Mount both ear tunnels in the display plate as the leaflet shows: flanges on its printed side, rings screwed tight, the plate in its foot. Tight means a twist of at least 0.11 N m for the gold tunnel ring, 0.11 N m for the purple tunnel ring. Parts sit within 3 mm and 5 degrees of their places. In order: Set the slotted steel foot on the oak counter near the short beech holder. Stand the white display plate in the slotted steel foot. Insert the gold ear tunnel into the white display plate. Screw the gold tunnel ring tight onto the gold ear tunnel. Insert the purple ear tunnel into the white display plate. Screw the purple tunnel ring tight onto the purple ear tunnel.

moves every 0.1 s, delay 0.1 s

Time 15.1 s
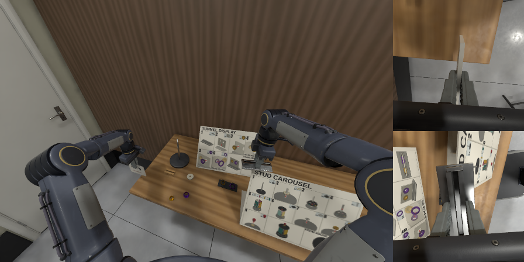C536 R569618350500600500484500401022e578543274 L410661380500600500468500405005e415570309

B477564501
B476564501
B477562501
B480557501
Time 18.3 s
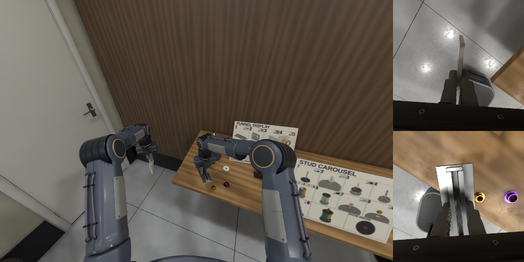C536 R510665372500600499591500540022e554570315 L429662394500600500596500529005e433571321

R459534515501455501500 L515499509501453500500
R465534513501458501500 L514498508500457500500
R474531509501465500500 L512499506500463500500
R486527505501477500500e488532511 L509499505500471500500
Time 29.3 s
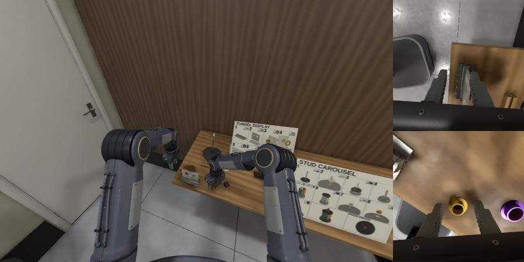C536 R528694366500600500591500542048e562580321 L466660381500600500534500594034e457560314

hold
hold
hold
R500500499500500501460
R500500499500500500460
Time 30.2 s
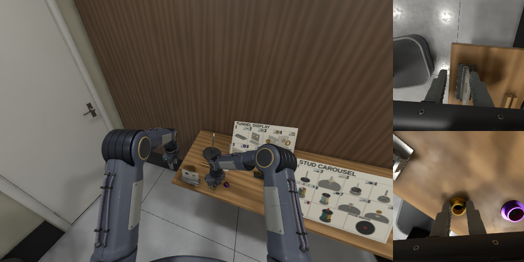C536 R528693366500600500590500543019e562580322 L466660381500600500534500594034e457560314

hold
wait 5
R500487499501499502500 L515491494499500495512
R500476499502496504500 L532484488497499489500
R500471497504488511500 L550485480496498484500e492496495
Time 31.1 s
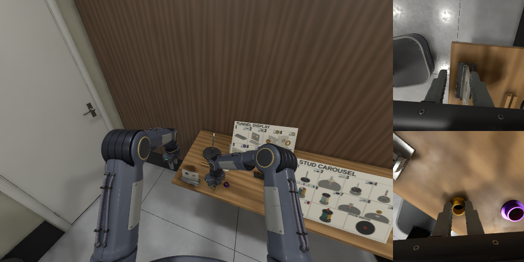C536 R528692366499600500590501543019e563579320 L469659380502600500534500594034e457559313

R499473495507479518500 L562492476495497481500
R500472495511474523500 L570496475494497480500
R500471493514473524500 L571501474493498479500
R501471492517474523500 L565513476493498479500
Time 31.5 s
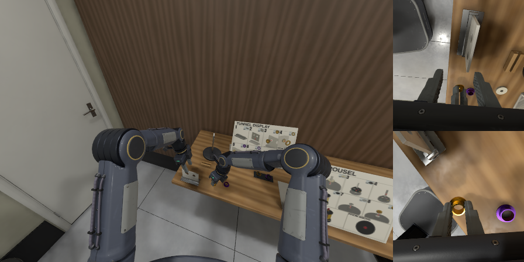C536 R527679365475597507573515567019e582575313 L494654372528596493530498595046e455558312

R500470492519476523500 L556525479493497479500
R501471493520478521500 L541536485493498480500
R502475493519482518500 L525538491494498483500
R500481495515487513500 L517519494497498489500
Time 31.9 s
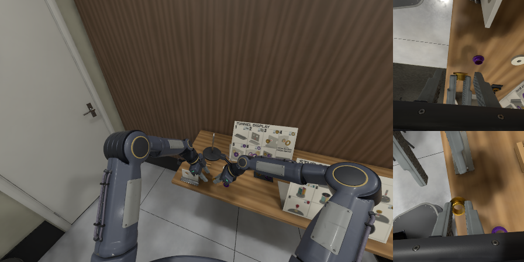C536 R528667362441580515539511591019e607583301 L518664363555582485526500596046e453566320

R500486496511492509500 L515498494499499494500
R500492497506496505500 L510492496
hold
hold
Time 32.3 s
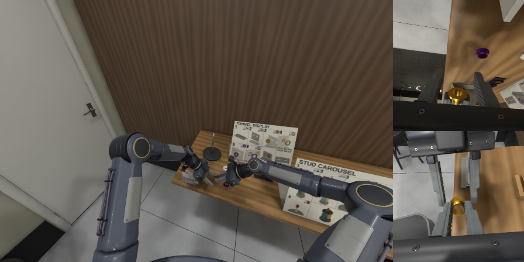C536 R528661360429567519525500597019e618592295 L524667361564575484525500597046e451571324

hold
L499499499
hold
R499500498 L499499499
R498500498 L498499499
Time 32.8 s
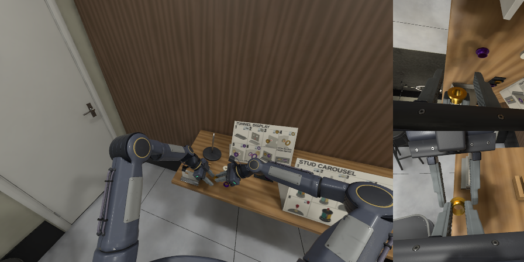C536 R528661361428567519525500597019e618593295 L524667362564575484525500597046e452571324

hold
L499499499
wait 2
L502497498499500498494
L505494497499500497500
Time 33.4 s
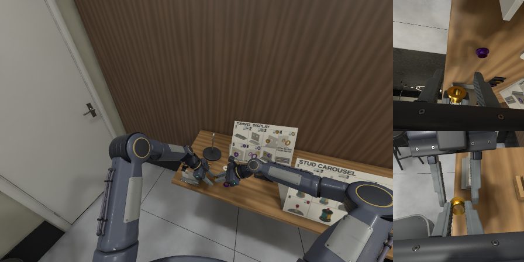C536 R528661360428567519525500597019e618593295 L524667361564575484525500597046e451571324

L506493497500501497500
L505494497500501497504
L503496498
hold
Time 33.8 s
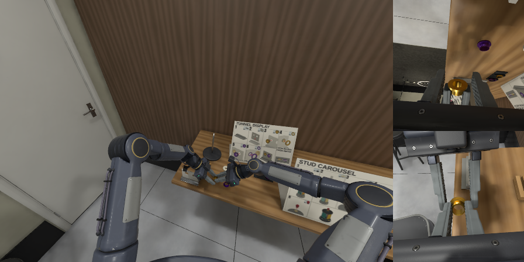C536 R528661360428567519525500597019e618593295 L527665361567572482526500597040e451571324

hold
L500499499500500500460
hold
hold
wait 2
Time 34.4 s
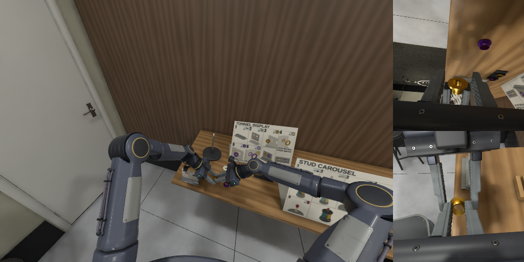C536 R528661360428567519525500597019e618593295 L527665361567572482526500597038e451571324

hold
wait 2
R499500499500500500540 L499499499
hold
hold
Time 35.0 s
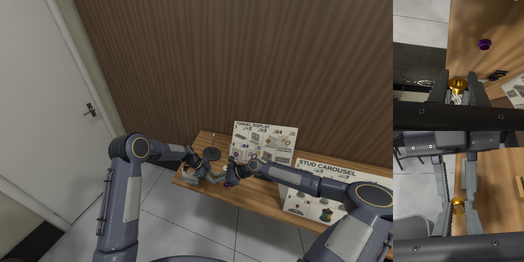C536 R528661360428567519525500597021e618593295 L527665361567572482526500597029e451571324

hold
hold
hold
hold
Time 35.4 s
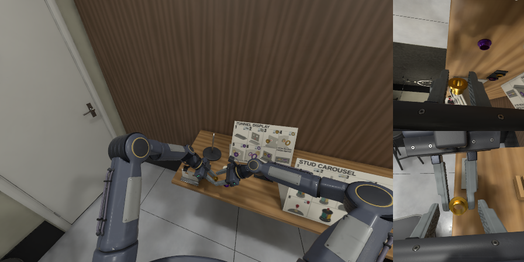C536 R528661360428567519525500597059e618593295 L527665361567572482526500597029e451571324

hold
R510491497498501499522
R523485498494505498500
R539490505485513495500
R551500514477521491500e490478498
